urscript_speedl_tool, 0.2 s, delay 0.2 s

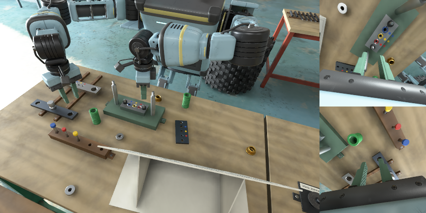R -322 486 521, 0 100 0, -68 0 -73, 30. L -46 484 555, -1 100 0, -4 0 100, 30. Base. Camera 617, 3 71 71, 100 -4 0

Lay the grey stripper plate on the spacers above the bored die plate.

speedl(in_tool([0.000, 0.000, 0.000, 0.00, 0.00, 0.00]), a=5) # right
rq_move(186) # right
speedl(in_tool([-0.138, -0.067, -0.036, -0.03, -0.02, 1.35]), a=5) # left
rq_move(98) # left
set_base([0.000, 0.000, 0.00])
